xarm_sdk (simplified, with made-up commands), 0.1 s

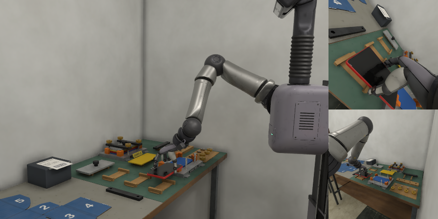R 486 -95 907, 1 0 -100, 93 -37 1, 70, tips 13 -1 105, 20 82 105, 6 82 105, -8 35 48. Base. Camera 360 1003 1307, 12 -98 -15, -99 -13 2
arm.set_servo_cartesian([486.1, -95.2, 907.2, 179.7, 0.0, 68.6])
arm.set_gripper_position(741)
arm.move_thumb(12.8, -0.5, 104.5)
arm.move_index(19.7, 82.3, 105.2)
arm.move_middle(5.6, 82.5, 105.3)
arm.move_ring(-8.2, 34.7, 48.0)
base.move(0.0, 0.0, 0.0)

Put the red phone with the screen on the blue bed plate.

arm.set_servo_cartesian([473.6, -162.0, 933.4, 179.8, 0.0, 68.2])
arm.set_gripper_position(584)
arm.move_thumb(13.6, 25.0, 103.5)
arm.move_index(18.8, 69.1, 106.5)
arm.move_middle(5.4, 70.2, 105.1)
arm.move_ring(-8.2, 34.8, 47.9)
base.move(0.0, -0.1, 0.0)
